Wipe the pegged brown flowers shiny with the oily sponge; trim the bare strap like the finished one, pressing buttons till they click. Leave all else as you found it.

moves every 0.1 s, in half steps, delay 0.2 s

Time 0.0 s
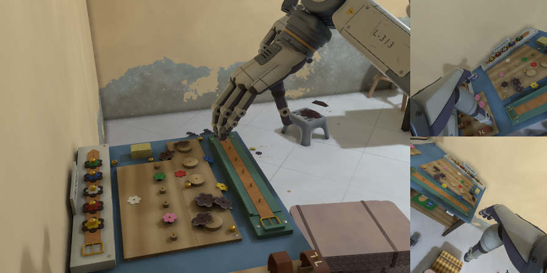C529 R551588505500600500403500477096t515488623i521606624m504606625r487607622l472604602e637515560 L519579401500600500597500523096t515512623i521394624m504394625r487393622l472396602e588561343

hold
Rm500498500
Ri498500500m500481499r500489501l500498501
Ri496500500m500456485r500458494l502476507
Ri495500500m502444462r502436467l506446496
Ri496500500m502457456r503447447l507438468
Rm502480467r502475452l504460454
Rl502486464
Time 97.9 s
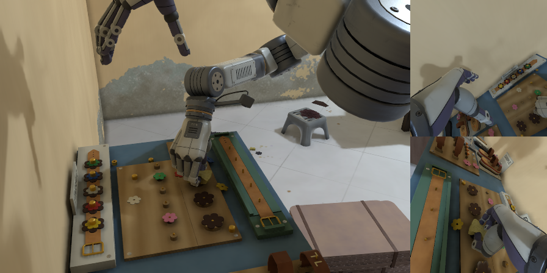C529 R495635441500600500470500404005t517531607i518558609m507544572r491540564l479539558e550592528 L477549405500600500599500514096t515512623i521394624m504394625r487393622l472396602e540531341

R480506525
R469506517
R464506508
R466504494
R474504484
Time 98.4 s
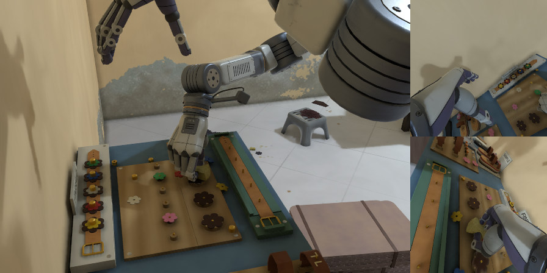C529 R492635446500600500471500404005t518531607i518558608m507544572r491540564l479539558e551591531 L477549405500600500599500514096t515512623i521394624m504394625r487393622l472396602e540531341

R490506476
R504504474
R522504477
R531504483
R536504494
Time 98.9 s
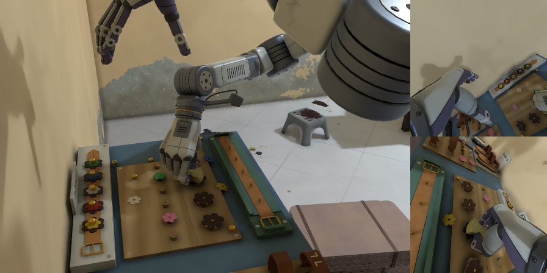C529 R490636442500600500470500404005t517531607i518558609m507544572r491540564l479539558e548592526 L477549405500600500599500514096t515512623i521394624m504394625r487393622l472396602e540531341

R534504506
R526506516
R510506526
R493506527
R480506525
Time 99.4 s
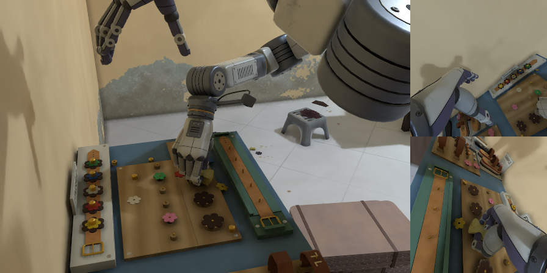C529 R496636443500600500471500404005t517531607i518559609m507544572r491540564l479539558e551592530 L477549405500600500599500514096t515512623i521394624m504394625r487393622l472396602e540531341

R469506517
R464506508
R466504494
R474504486
R490506476
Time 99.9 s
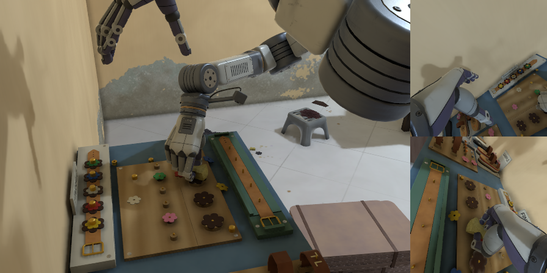C529 R489636446500600500471500404005t518531607i518558608m507544572r491540564l479539558e549591529 L477549405500600500599500514096t515512623i521394624m504394625r487393622l472396602e540531341

R506504475
R522504477
R531504483
R532504491
R528504501
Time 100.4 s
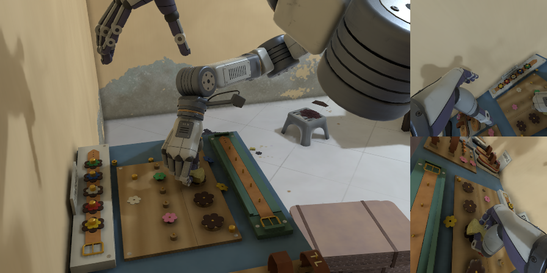C529 R491636441500600500470500404005t517531606i518558609m507544572r491540564l479539558e548592526 L477549405500600500599500514096t515512623i521394624m504394625r487393622l472396602e540531341

R522506504
R516506503
hold
hold
hold
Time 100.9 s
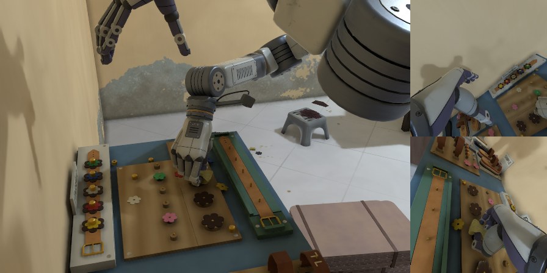C529 R495635441500600500470500404005t517531607i518558609m507544572r491540564l479539558e550592529 L477549405500600500599500514096t515512623i521394624m504394625r487393622l472396602e540531341

R504494501
R504484503500502500500
R498480510500510500500
R493482519500520500500
R488490535500528500500
R487496544500534500500
